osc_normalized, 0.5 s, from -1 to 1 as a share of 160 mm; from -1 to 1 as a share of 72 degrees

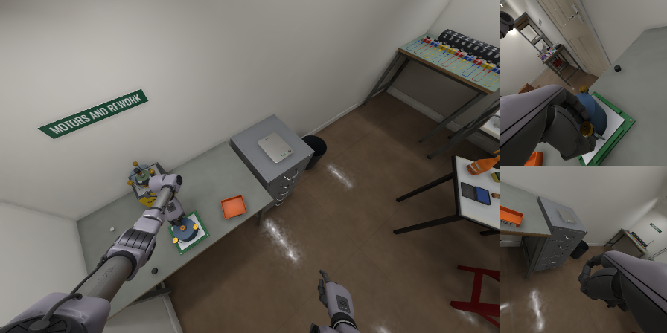R 231 -250 246, 0 0 -100, 100 0 0, 0, tips 32 78 94, 26 110 121, 5 41 64, -11 37 59, -27 36 54. L 320 447 106, 0 0 -100, 77 64 0, 31, tips 15 -24 124, 23 -70 125, 5 -70 125, -11 -40 66, -27 -38 59. Base. Camera 223 21 1019, 47 15 -87, 31 -95 0

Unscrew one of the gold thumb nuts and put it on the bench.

[0.000, 0.000, 0.000, 0.000, 0.000, 0.000, 1.00, 0.000, 0.000, 0.000, 0.000, 0.000, 0.000, 0.000, 0.000, 0.000, 0.000, 0.000, 0.000, 0.000, 0.000, 0.000, 0.000, 0.000, 0.000, 0.000, 0.000, 0.033, 0.64, -0.001, -0.041, 0.005, 0.000, 0.035, 0.000, 0.000, 0.047, 0.004, 0.000, 0.000, 0.000, 0.000, 0.000, 0.000, 0.000, 0.000, 0.000]
